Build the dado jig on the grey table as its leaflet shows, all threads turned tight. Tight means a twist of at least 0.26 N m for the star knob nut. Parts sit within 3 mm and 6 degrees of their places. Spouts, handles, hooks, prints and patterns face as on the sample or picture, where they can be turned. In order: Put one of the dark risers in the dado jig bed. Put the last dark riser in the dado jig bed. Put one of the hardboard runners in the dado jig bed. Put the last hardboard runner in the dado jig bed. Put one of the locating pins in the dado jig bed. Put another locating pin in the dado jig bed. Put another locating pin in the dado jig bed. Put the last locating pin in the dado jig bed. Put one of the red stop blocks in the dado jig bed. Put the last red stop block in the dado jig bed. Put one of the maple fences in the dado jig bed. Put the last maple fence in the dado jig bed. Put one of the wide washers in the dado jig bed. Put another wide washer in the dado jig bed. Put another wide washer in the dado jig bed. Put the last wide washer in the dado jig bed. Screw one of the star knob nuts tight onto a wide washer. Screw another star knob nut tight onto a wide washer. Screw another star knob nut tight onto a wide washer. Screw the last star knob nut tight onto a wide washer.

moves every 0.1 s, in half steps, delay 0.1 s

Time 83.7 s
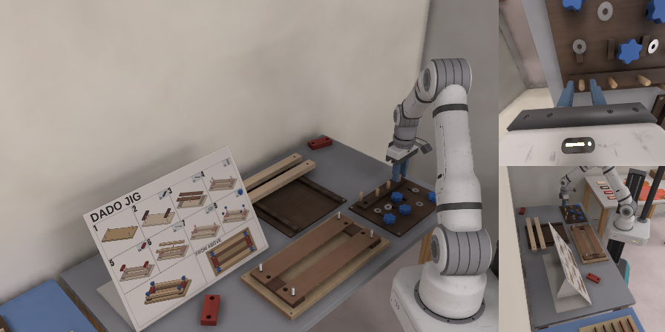C533 R612759624500600500426500433026e612639555

hold
hold
R500500500500500500477
hold
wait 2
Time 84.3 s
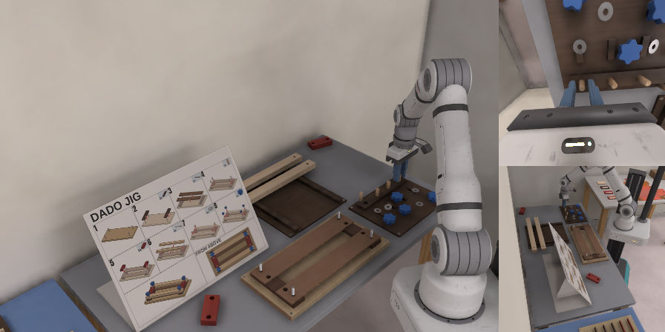C533 R612759624500600500426500433021e612639555

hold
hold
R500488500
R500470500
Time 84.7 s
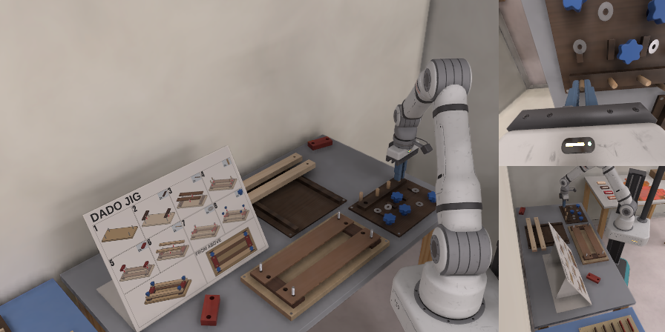C533 R612759624500600500426500433010e612639555

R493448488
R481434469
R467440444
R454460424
